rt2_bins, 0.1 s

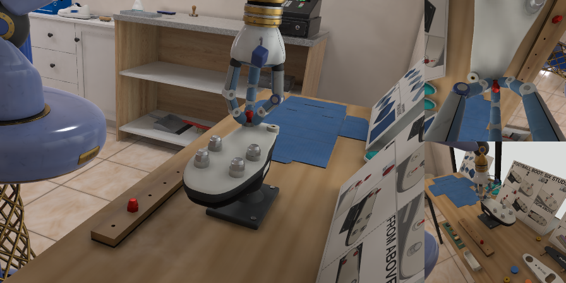R 525 96 149, -1 0 -100, -98 21 1, 12, tips 0 -13 147, 13 7 147, -12 7 146. Base. Camera 703 -518 356, -34 86 -38, 91 40 8

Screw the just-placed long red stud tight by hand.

0 128 128 128 128 128 128 255 128 125 129 131 130 130 126 129 130 128 128 128
